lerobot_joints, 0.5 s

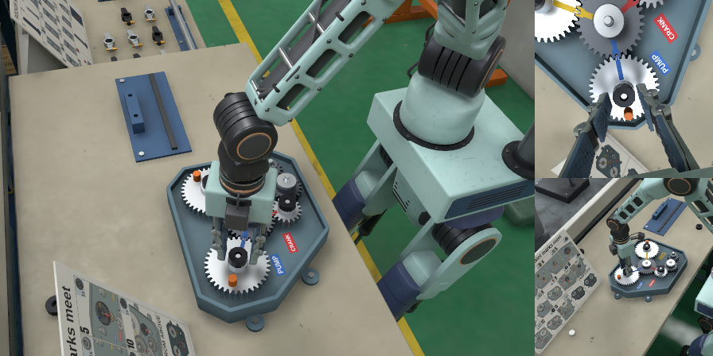R joints -34 28 -23 117 16 38 -63, 441 106 97, 0 -1 -100, -89 45 0, 40. Torso joints 405. Base. Camera 605 551 828, -27 -60 -75, -94 34 7
{"j1.pos": -33.9, "j2.pos": 27.9, "j3.pos": -22.7, "j4.pos": 117.3, "j5.pos": 16.1, "j6.pos": 38.0, "j7.pos": -62.7, "grip.pos": 29, "t1.pos": 404.6, "forward.pos": 0.0, "left.pos": 0.0, "turn_left.pos": 0.0}

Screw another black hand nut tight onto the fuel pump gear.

{"j1.pos": -21.3, "j2.pos": 26.3, "j3.pos": -7.6, "j4.pos": 117.3, "j5.pos": 4.8, "j6.pos": 36.8, "j7.pos": -113.6, "grip.pos": 29, "t1.pos": 404.6, "forward.pos": 0.0, "left.pos": 0.0, "turn_left.pos": 0.0}
